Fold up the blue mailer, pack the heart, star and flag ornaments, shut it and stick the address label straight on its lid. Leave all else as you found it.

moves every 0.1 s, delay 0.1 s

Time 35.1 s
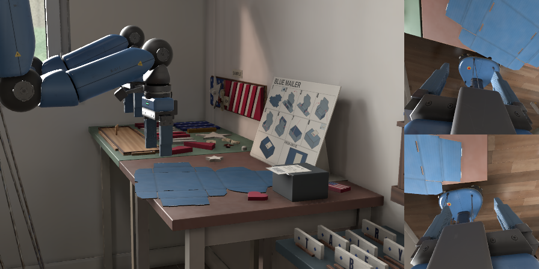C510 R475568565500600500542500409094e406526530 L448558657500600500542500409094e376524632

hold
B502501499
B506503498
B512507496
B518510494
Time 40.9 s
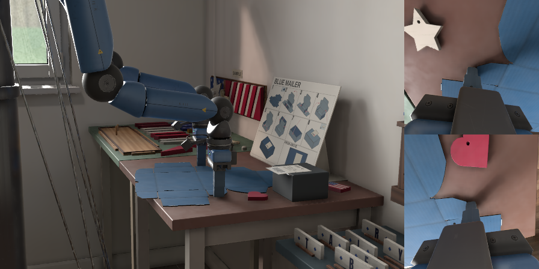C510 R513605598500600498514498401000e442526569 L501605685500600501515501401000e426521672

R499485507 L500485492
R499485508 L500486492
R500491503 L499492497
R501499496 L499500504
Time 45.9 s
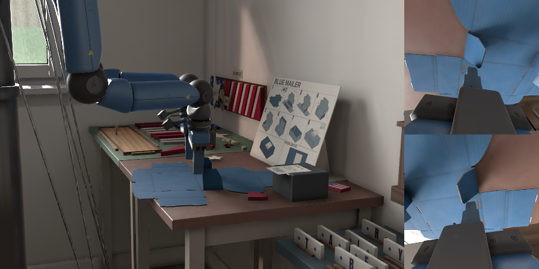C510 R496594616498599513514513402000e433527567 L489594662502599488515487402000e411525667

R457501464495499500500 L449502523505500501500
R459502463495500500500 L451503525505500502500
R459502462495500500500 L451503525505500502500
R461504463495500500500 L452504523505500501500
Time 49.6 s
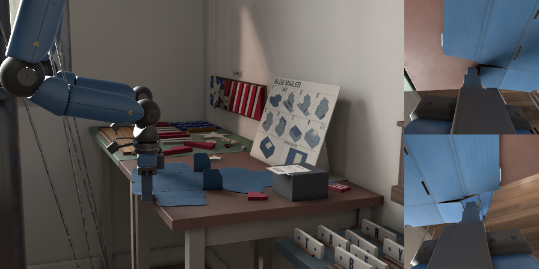C510 R465606589499600506514506401000e401520547 L452606678501600494515494401000e377525662

R498497507509499501500 L500497492491500499500
R499494505514500502500 L500494493487500498500
R500491507516500503500 L500492492484500498500
R499489509517500502500 L501490491483500498500
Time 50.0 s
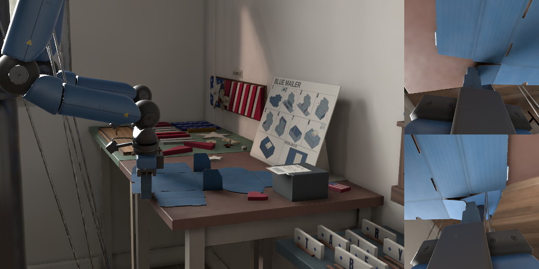C510 R464604591497598521514521403000e397520550 L452604676503598479514479403000e378525660

R499489511517500502500 L501490489483500498500
R498490513516500503500 L501490487483500498500
R499491515514500502500 L502492485485500498500
R499492516512500501500 L503492484488500498500
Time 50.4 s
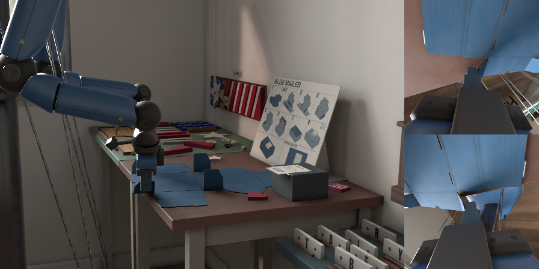C510 R464600596493590544513544411000e394519558 L452600671506590456513456411000e381525659

R497494518507500501500 L503493482
R496496520 L502496479
R496499522496500500500 L503500476504500500500
R497503523491500499500 L504503476509500501500
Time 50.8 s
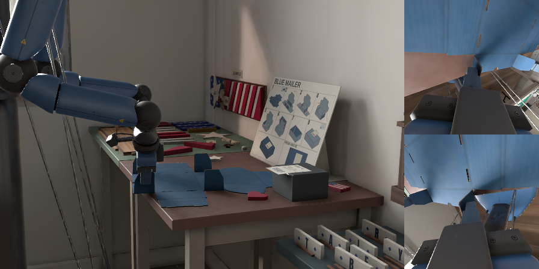C510 R462597604492586550513551415000e394519556 L453597663507586450513450415000e380525659

R497507522487500498500 L503507478513500502500
R498511520485500498500 L503511481515500502500
R498513515485500498500 L502514486515500502500
R499513510485500497500 L501514491514500502500
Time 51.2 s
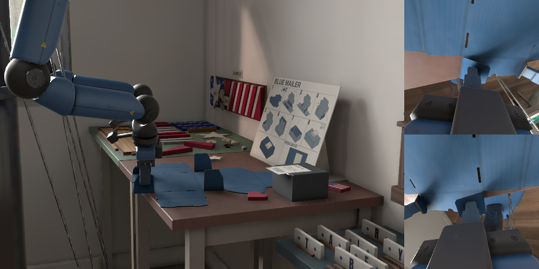C510 R461601613495595531514532406000e405521545 L455601654504595469514469406000e376525663

R499510506488500498500 L501510495512500502500
R499506504491500499500 L500506498509500501500
R500503501495500499500 L500503499505500500500
L500502499
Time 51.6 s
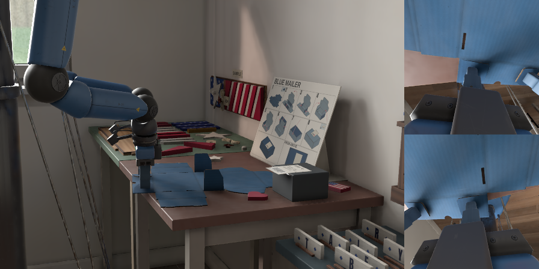C510 R461605615498599514515514402000e415524546 L455605652502599486515485402000e377525668

hold
hold
R501493499500493500500 L501496500500505500500
R503483497500485499500 L502489500500510500500
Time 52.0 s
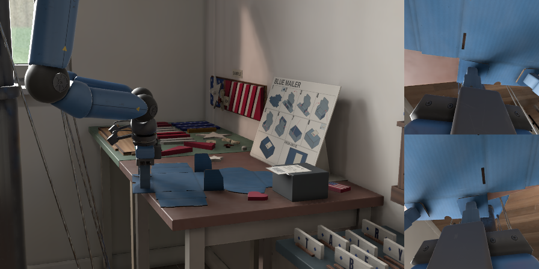C510 R461604615498599514516514402000e415524546 L455605652502599486514486402000e377525668

R504478495500482498500 L503481501500515499500
R503478495499481498540 L503478502501518499540
R502480496500481498540 L506479503501519498540
R501482496501481497540 L510480503500519497540
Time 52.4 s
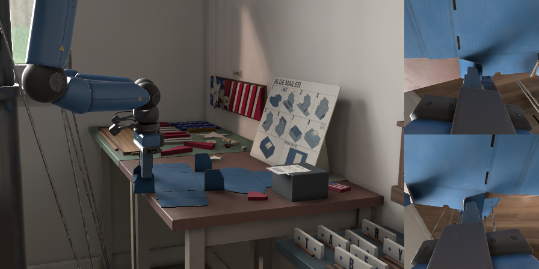C510 R462595614497599513543513411000e414523546 L457597653500599488490488401000e378525668

R500484497502481497540 L513483504499519497540
R499486498502481497540 L515485504499519496540
R499488499502481496540 L517487504499519496540
R499490500502481496540 L517489503499519496540
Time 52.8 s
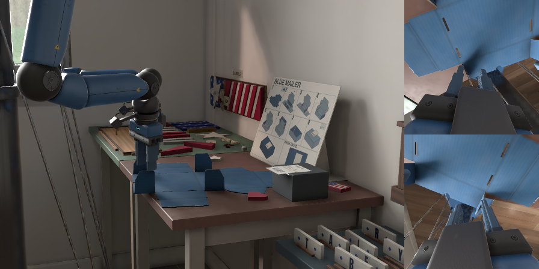C510 R462588612498599515567512427049e411523544 L462589654502599486461488409042e381526667

R499493502501481497538 L517491502499519496540
R499495504501482497500 L516494501500519497531
R499498507500481498500 L516496499501518498500
R499501508499481498500 L515499497501518498500
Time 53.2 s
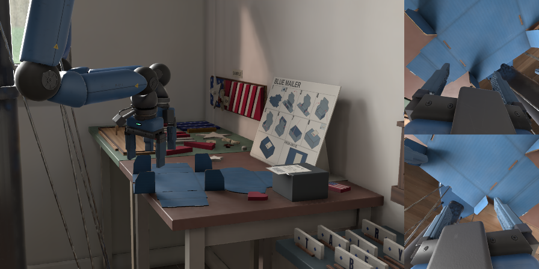C510 R462586613499599516586510450094e411522543 L470586655503599485436490424094e387526666

R499504509498481497500 L515501496502519498500
R499505510498481497500 L515503495502519498500
R499508509497482498500 L513506494503519498500
R499512508496482497500 L512509495504519498500
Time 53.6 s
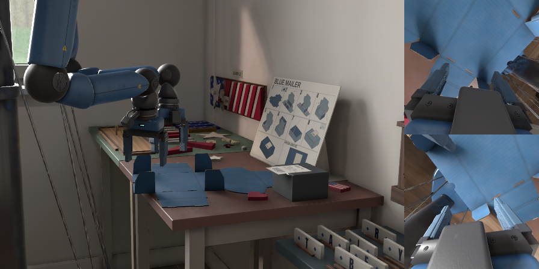C510 R461588618498599513597505477094e415523545 L477587653501599487417494445094e395527666

R499520506495482496500 L510515496504519499500
R499527504495482496500 L506522497505518499500
R499530503495483496500 L504527498506518499500
R499528503495486496500 L502530499506517500500
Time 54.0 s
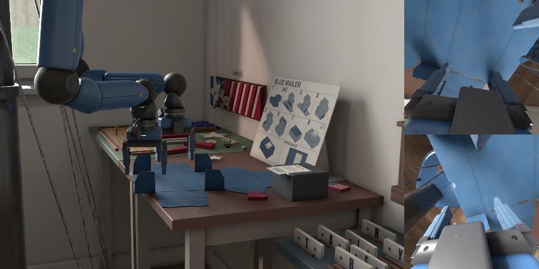C510 R461597620501600505600499504094e420525549 L480595651500600494404498471094e401526665

R500517501497491497500 L501528499505511500500
L500524500502505499500
R500500500500500500500 L499518500501502499500
L499513500
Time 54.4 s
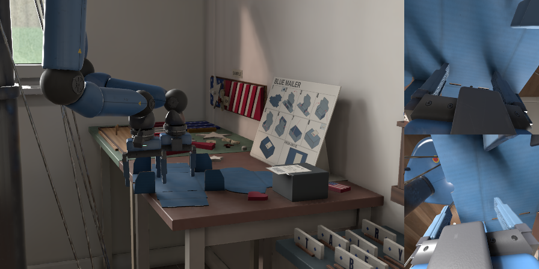C510 R461604620504600501599495515094e422525551 L481606651500600500401500485093e405526664

L498513500
hold
hold
hold
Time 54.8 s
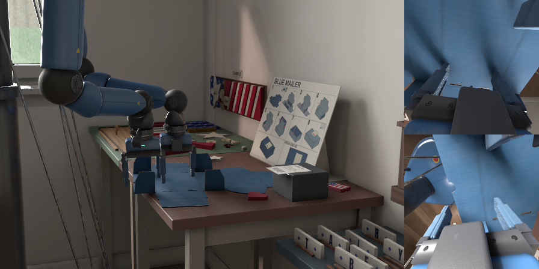C510 R460604620504600501599495515094e422525551 L481606651500600500401500485093e406526664

hold
hold
hold
R503500500
hold
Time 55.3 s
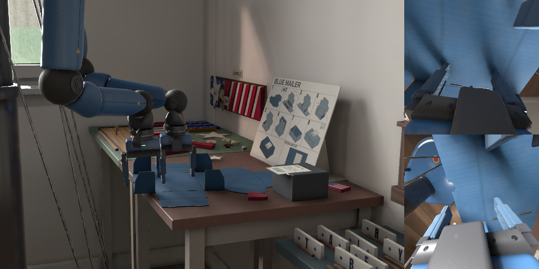C510 R460604620504600501599495515094e422525551 L481606651500600500401500485093e406526664

hold
hold
R504505501
R507509501
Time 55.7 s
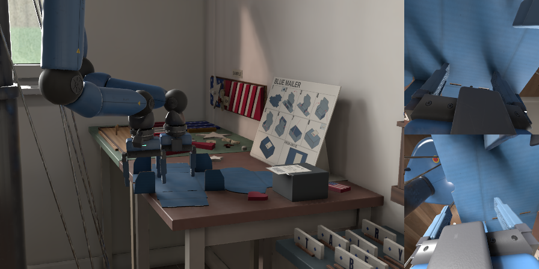C510 R461604620504600501599495515094e422525551 L481606651500600500401500485093e405526664

R507508501
R507504501
R508501501
R509499501499500500500
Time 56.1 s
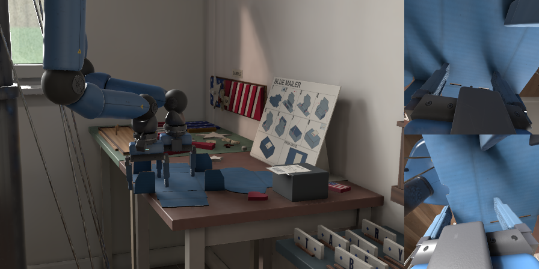C510 R463606621504600501599495515094e423526553 L481606651500600500401500485093e405526664

R506497501
R506494502
R506489502
R508486503
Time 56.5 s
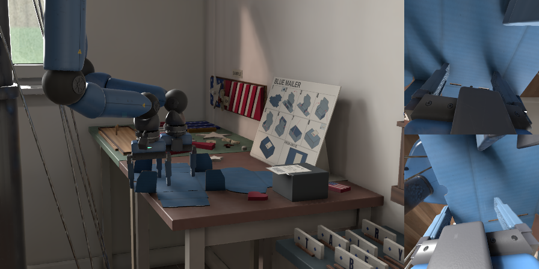C510 R464605620504600500599496515094e423526554 L481606651500600500401500484093e406526664

R509485503
R511484504
R512485504
R512487504
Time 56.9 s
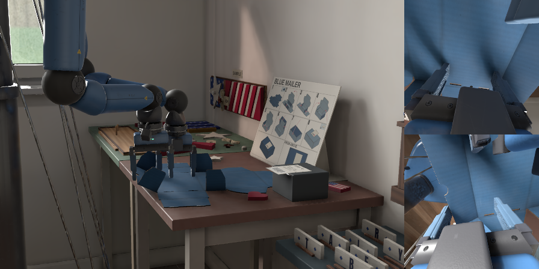C510 R466599621503600500599497515094e423526554 L481606651500600500401500484093e406526664

R504493503501500498500
R495501501502501496500
R489509500502501493500
R488515498501500492500 L497513500
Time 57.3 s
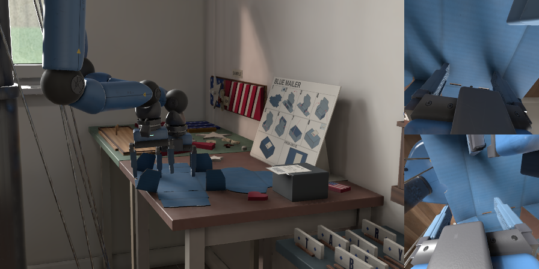C510 R466597621508600501599492515094e422526553 L481606651500600500401500484093e406526664

R492515498501500492500
R498511500502500492500
R501506500501500495500
hold
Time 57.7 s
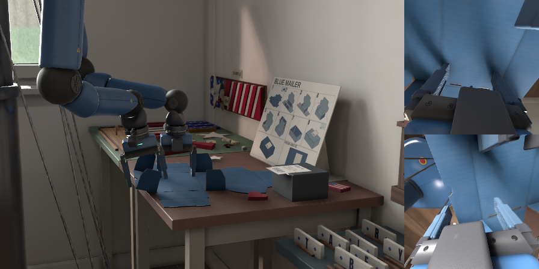C510 R462603620520598503597480515094e422525548 L481606651500600500401500484093e406526664

hold
R507500501501499497500
R511498501501499493500
R510490501501499491500
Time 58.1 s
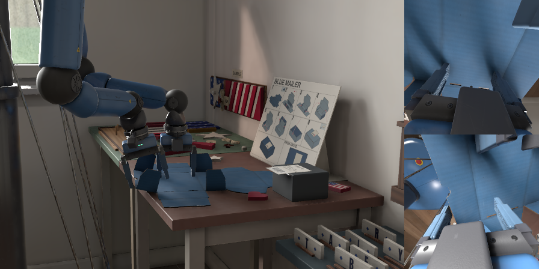C510 R464602621524597504596476515094e422525547 L481606651500600500401500484093e406526664

R507481501502500491500
R509480501502500493500
R512483502501500495500
R516486502
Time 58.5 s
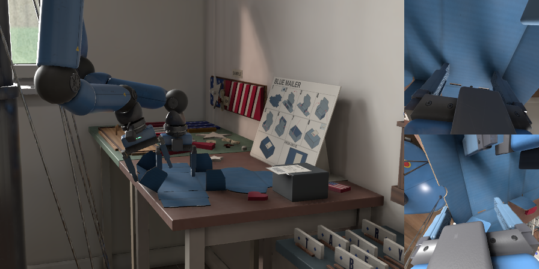C510 R467595621535593506592464515094e422524543 L481606651500600500401500484093e406526664

R520488503
R523494504499500502500
R524499504499500505500
R522503503499500506500
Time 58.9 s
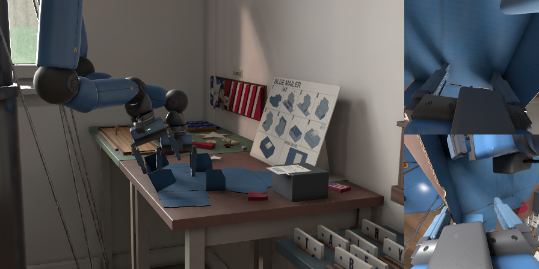C510 R474591622533594506593466515094e421524546 L481606651500600500401500484093e406526664

R518506503499500505500
R511515502499500503500
R506524501499500501500
R503526500499500506500
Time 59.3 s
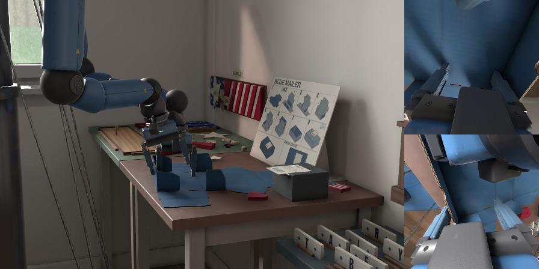C510 R479594623526597504595474516094e422526553 L481606651500600500401500484093e406526664

R504524501498500513500
R505526501498500517500
R504528501498500517500
R503521501498500513500
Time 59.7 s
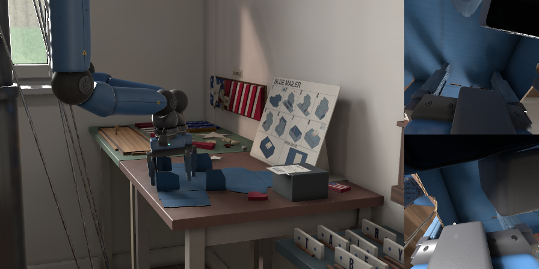C510 R479604623505600501599495516094e426526561 L481606651500600500401500484093e406526664

R502513501498500509500
hold
hold
L508497503499501500479
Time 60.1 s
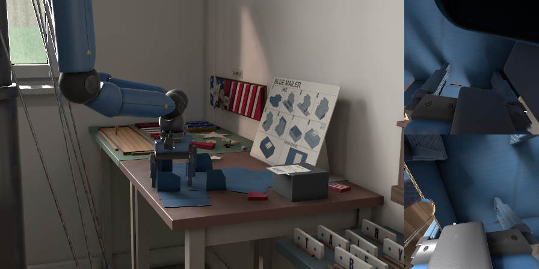C510 R479606623499600500599501516094e430526565 L481606651500600500401500484093e407526664

L522483507499500500500
R500513499499500506500 L541481511
L549490514500500500500
L542497519
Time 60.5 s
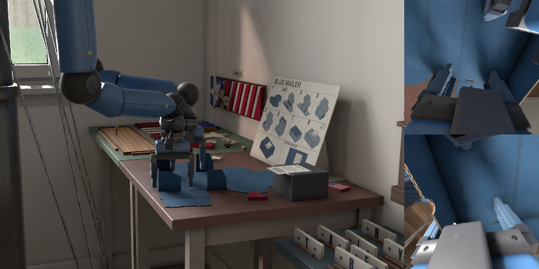C510 R480606623499600500599501516094e430527565 L493600655500600499401500484075e413525664

L529500525
L513501528
L502501526
L494502515
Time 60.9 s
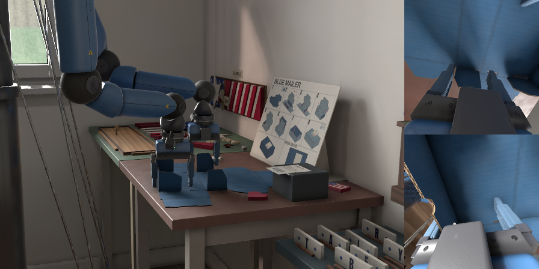C510 R480606623499600500599501516094e430527565 L502600665500600499401500484072e426521666

L492501504
L492499499
L492498498
L491494498
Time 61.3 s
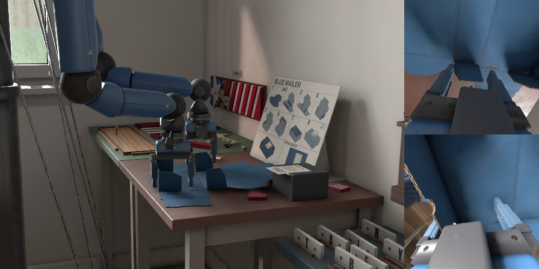C510 R480606623499600500599501517094e430527565 L500598667502600500401502484074e422522667

L488491498
L482490497
L476489495
L472493493
